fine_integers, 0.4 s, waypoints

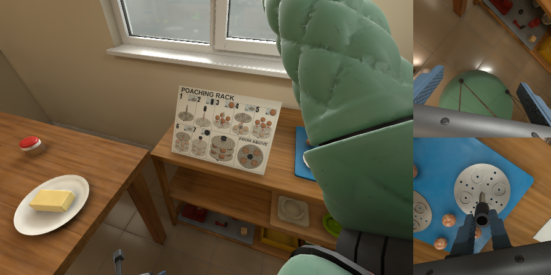R 413 -687 959, 0 0 -100, 0 100 0, 21. L 332 95 692, 27 -25 -93, -26 -95 18, 110. Base. Camera 133 -36 1438, 68 -29 -68, -39 -92 0
41278,-68747,95874,3,-31394,-14,2148,33237,9462,69187,28646,-3378,4525,11000,0,0,0

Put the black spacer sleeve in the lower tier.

41282,-68691,94863,10,-31395,-15,0,33238,9467,69185,28635,-3376,4541,11000,-6,18,2
